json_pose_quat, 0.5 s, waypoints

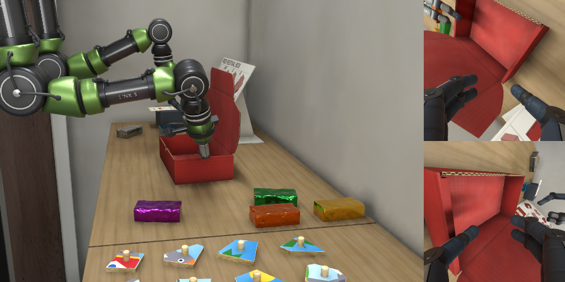R 487 -92 102, 9 84 -54, -25 54 80, 46, tips 0 -31 145, 12 32 147, -12 32 147. L 486 133 160, 41 -48 -77, -33 71 -62, 48, tips 0 33 146, 12 -32 147, -12 -32 147. Base. Camera 319 -1171 394, 18 95 -26, 98 -19 0
{"right": {"position": [0.487, -0.092, 0.102], "rotation": [0.099, -0.091, 0.873, 0.469], "gripper": 0.046, "thumb": [0.000, -0.031, 0.145], "index": [0.012, 0.032, 0.147], "middle": [-0.012, 0.032, 0.147]}, "left": {"position": [0.486, 0.133, 0.160], "rotation": [0.149, -0.231, 0.913, -0.301], "gripper": 0.048, "thumb": [0.000, 0.033, 0.146], "index": [0.012, -0.032, 0.147], "middle": [-0.012, -0.032, 0.147]}, "base": [0.000, 0.000, 0.000]}

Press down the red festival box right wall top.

{"right": {"position": [0.483, -0.092, 0.090], "gripper": 0.051, "thumb": [0.000, -0.037, 0.146], "index": [0.012, 0.031, 0.147]}, "left": {"position": [0.503, 0.139, 0.195], "rotation": [0.062, -0.409, 0.740, -0.531], "gripper": 0.047, "thumb": [0.000, 0.032, 0.146]}}
